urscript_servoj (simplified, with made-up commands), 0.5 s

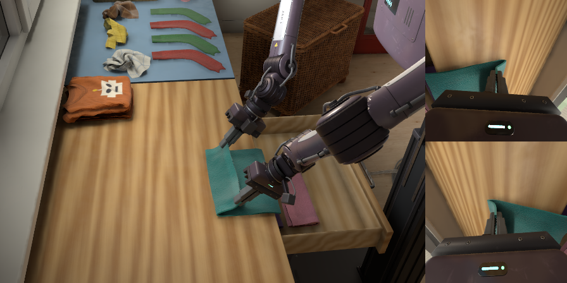R joints 44 50 -111 93 16 -35 2, 443 -197 808, 62 14 -77, -78 0 -62, 3. L joints 63 14 -133 86 -7 -55 48, 439 26 808, 62 -10 -77, 78 1 63, 3. Torso joints 888. Base. Camera 645 842 1717, -12 -75 -65, -99 13 3
right: servoj([0.7609, 0.8767, -1.9296, 1.6272, 0.2720, -0.6090, 0.0419])
right: rq_move(248)
left: servoj([1.0949, 0.2513, -2.3188, 1.5029, -0.1213, -0.9599, 0.8415])
left: rq_move(248)
set_torso([0.888])
set_base([0.000, 0.000, 0.0000])

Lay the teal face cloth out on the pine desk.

right: servoj([0.6726, 0.7942, -2.0126, 1.5076, 0.5873, -0.5777, -0.0799])
right: rq_move(255)
left: servoj([1.0173, 0.1661, -2.4606, 1.4054, 0.1689, -1.0740, 0.7258])
left: rq_move(253)
set_base([0.000, 0.000, 0.0001])
